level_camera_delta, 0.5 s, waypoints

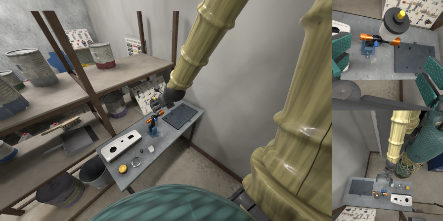R -27 418 522, -27 76 59, 83 -13 55, 112. Base. Head -19 42. Camera 801, 0 67 74, 100 0 0

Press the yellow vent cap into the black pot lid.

done
